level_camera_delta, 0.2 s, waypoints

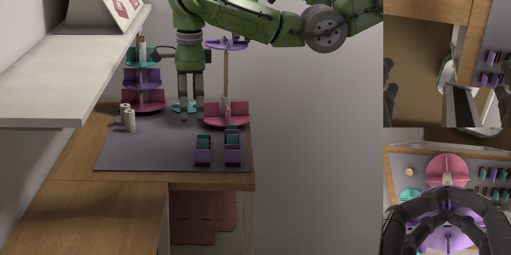R 145 438 1800, -9 100 -1, 6 0 -100, 0, tips 18 -5 144, 18 7 144, -18 7 145, -18 -8 146. L -7 489 1351, 0 100 0, -6 0 100, 126, tips 18 74 147, 18 -74 147, -18 -74 147, -18 74 147. Base. Camera 721, 0 37 93, 100 1 0

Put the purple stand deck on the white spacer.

R499505499502500497500t500520488i500468479m500468477r500534476 L500500500 B500500500
